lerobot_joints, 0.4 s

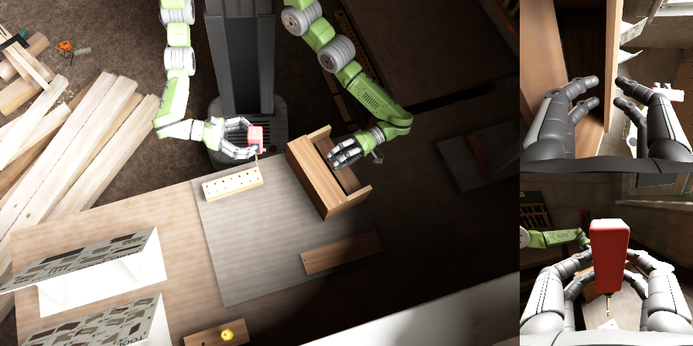R joints 0 -8 59 63 111 -104 57, 545 46 1139, 15 97 -16, 99 -16 0, 35, tips 19 -22 145, 18 28 147, -18 28 147, -18 -23 145. L joints 43 8 51 21 120 -130 123, 542 309 962, 43 -87 -24, 11 -21 97, 23, tips 18 19 147, 18 -19 146, -18 -19 147, -18 19 146. Torso joints 750. Base. Camera 1091 74 2208, -38 -1 -92, 2 100 -2
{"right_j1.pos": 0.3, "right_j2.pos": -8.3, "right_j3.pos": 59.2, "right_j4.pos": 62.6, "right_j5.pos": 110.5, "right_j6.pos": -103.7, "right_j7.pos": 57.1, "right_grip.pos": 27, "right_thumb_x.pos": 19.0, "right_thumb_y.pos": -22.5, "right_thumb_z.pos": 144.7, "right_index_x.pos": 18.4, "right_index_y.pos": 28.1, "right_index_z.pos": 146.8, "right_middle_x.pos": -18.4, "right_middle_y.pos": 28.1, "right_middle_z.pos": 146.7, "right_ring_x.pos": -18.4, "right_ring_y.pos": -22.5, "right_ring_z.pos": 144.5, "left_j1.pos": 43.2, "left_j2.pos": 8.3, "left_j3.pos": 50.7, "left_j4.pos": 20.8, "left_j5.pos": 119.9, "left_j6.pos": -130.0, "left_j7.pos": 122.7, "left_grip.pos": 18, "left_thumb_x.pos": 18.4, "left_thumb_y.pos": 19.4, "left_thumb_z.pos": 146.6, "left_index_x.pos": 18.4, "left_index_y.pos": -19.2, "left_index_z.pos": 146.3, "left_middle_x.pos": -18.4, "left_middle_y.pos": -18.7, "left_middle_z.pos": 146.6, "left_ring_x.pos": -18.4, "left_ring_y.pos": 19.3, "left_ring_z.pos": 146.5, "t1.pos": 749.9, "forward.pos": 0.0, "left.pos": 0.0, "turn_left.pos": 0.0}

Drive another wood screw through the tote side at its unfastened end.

{"right_j1.pos": -10.8, "right_j2.pos": -5.1, "right_j3.pos": 61.5, "right_j4.pos": 61.3, "right_j5.pos": 111.9, "right_j6.pos": -106.0, "right_j7.pos": 61.8, "right_grip.pos": 16, "right_thumb_x.pos": 18.8, "right_thumb_y.pos": 14.1, "right_thumb_z.pos": 123.8, "right_index_x.pos": 17.4, "right_index_y.pos": -27.0, "right_index_z.pos": 111.8, "right_middle_x.pos": -19.4, "right_middle_y.pos": -25.8, "right_middle_z.pos": 112.8, "right_ring_x.pos": -19.4, "right_ring_y.pos": 26.5, "right_ring_z.pos": 111.5, "left_j1.pos": 43.2, "left_j2.pos": 8.3, "left_j3.pos": 50.7, "left_j4.pos": 20.8, "left_j5.pos": 120.0, "left_j6.pos": -130.0, "left_j7.pos": 122.6, "left_grip.pos": 18, "left_thumb_x.pos": 18.4, "left_thumb_y.pos": 19.3, "left_thumb_z.pos": 146.4, "left_index_x.pos": 18.4, "left_index_y.pos": -19.9, "left_index_z.pos": 146.2, "left_middle_x.pos": -18.4, "left_middle_y.pos": -19.4, "left_middle_z.pos": 146.6, "left_ring_x.pos": -18.4, "left_ring_y.pos": 19.8, "left_ring_z.pos": 146.4, "t1.pos": 750.0, "forward.pos": 0.0, "left.pos": -0.1, "turn_left.pos": 0.0}
